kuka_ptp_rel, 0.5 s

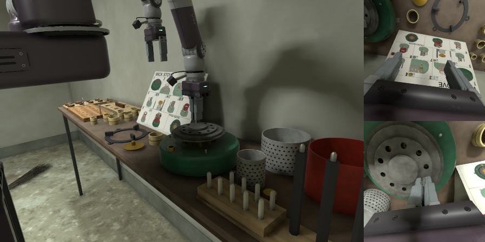R joints -22 47 40 64 0 29 21, 466 -27 138, -1 0 -100, -1 100 0, 9. L joints 7 35 4 98 1 43 -8, 487 241 337, 0 -1 -100, 0 100 -1, 94. Torso joints 879. Base. Camera -36 -625 352, 57 77 -28, 80 -60 -6

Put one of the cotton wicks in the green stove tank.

R: PTP_REL {A1 -0.05, A2 0.92, A3 -0.08, A4 -0.62, A5 0.00, A6 -0.22, A7 0.05}
R: GRIP(0.0)
